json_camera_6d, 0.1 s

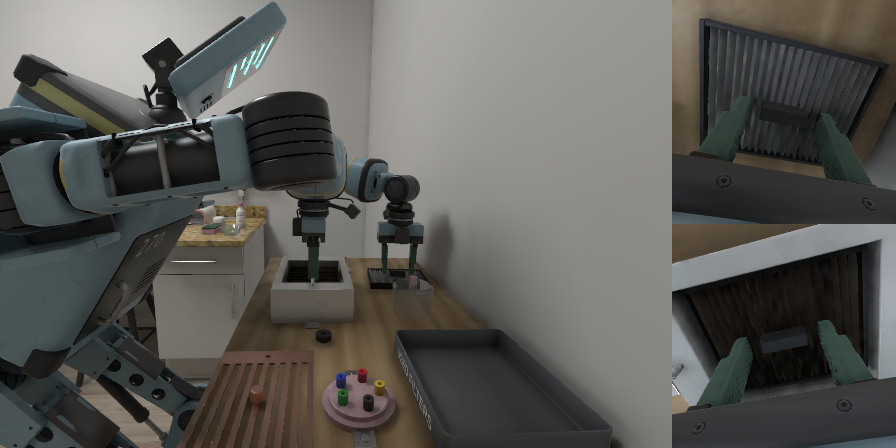R -49 99 704, -2 98 18, 6 18 -98, 60. L 162 117 833, -1 98 17, 100 2 -3, 58. Base. Camera 1093, 2 -98 -18
{"right": {"position": [-0.049, 0.099, 0.704], "rotation": [0.998, 0.009, 0.064, 0.061, 0.179, -0.982], "gripper": 0.060}, "left": {"position": [0.162, 0.117, 0.833], "rotation": [0.037, -0.172, 0.984, 0.999, 0.021, -0.034], "gripper": 0.058}, "base": [0.000, 0.000, 0.000]}

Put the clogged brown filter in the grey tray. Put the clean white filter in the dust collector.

{"right": {"position": [-0.050, 0.103, 0.704], "rotation": [0.998, 0.008, 0.064, 0.061, 0.180, -0.982], "gripper": 0.060}, "left": {"position": [0.162, 0.122, 0.834], "rotation": [0.037, -0.171, 0.985, 0.999, 0.020, -0.034], "gripper": 0.058}, "base": [0.000, 0.000, 0.000]}
